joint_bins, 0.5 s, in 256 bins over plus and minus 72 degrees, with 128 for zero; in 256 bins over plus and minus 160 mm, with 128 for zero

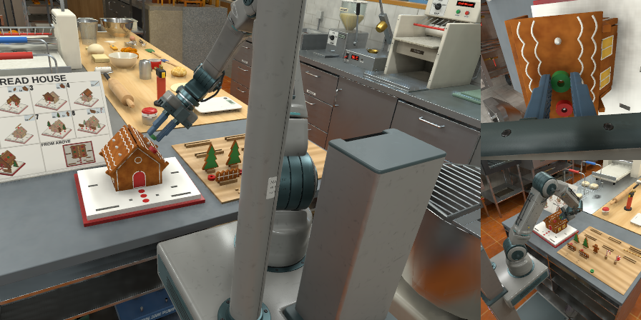R joints 22 30 18 111 47 53 -36, 539 95 153, 4 70 -71, -4 -71 -71, 21. Torso joints 572. Base. Camera -429 406 603, 75 -47 -46, -50 -86 8

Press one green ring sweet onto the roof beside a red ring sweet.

128 128 128 130 129 127 127 36 128 128 128 128
